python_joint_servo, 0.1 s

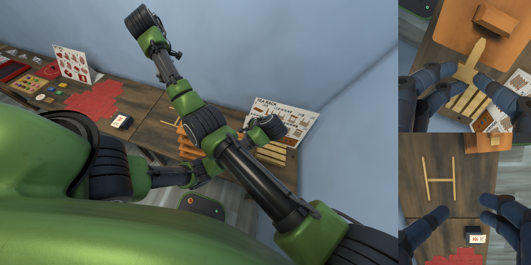R joints -54 73 48 -30 -93 -139, 554 336 1322, 0 0 -100, -100 -6 0, 34, tips 0 -26 145, 12 25 147, -12 25 147. L joints -46 26 100 -38 -106 -128, 488 -112 1097, -2 -1 -100, 92 39 -2, 11, tips 0 18 145, 12 -16 147, -12 -4 146. Torso joints 730. Base. Camera 98 24 1720, 48 17 -86, 33 -94 0
right.servo_j([-0.944, 1.278, 0.844, -0.523, -1.623, -2.422])
right.gripper.move(0.034)
right.move_thumb(0.000, -0.026, 0.145)
right.move_index(0.012, 0.025, 0.147)
right.move_middle(-0.012, 0.025, 0.147)
left.servo_j([-0.808, 0.453, 1.747, -0.655, -1.850, -2.237])
left.gripper.move(0.011)
left.move_thumb(0.000, 0.018, 0.145)
left.move_index(0.012, -0.016, 0.147)
left.move_middle(-0.012, -0.004, 0.146)
torso.move(0.730)
base.move(0.000, 0.000, 0.000)

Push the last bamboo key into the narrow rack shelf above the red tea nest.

right.servo_j([-0.944, 1.278, 0.843, -0.523, -1.623, -2.422])
right.gripper.move(0.033)
right.move_thumb(0.000, -0.025, 0.145)
left.servo_j([-0.798, 0.433, 1.764, -0.650, -1.843, -2.241])
left.gripper.move(0.000)
left.move_thumb(0.000, 0.013, 0.143)
left.move_index(0.012, -0.007, 0.143)
